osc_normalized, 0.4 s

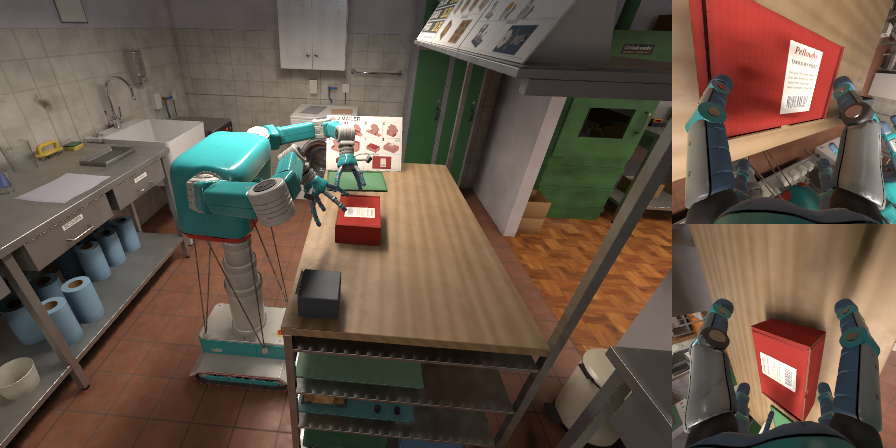R 428 -159 162, 62 -1 -79, -53 73 -43, 126, tips 0 -73 123, 73 0 123, 0 72 123, -73 0 123. L 473 58 147, 14 -57 -81, 78 -44 44, 126, tips 0 71 123, 73 0 122, 0 -73 122, -72 0 123. Base. Camera 507 -1117 688, -6 85 -52, 100 8 3

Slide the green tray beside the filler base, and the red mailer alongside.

[-0.159, 0.451, -0.057, 0.001, -0.041, 0.002, -1.00, 0.000, 0.000, 0.000, 0.000, 0.000, 0.000, 0.000, 0.000, 0.000, 0.000, 0.000, 0.000, -0.153, 0.590, 0.019, -0.049, -0.008, 0.221, -1.00, 0.000, 0.000, 0.000, 0.000, 0.000, 0.000, 0.000, 0.000, 0.000, 0.000, 0.000, 0.000, 0.000, 0.000, 0.000]
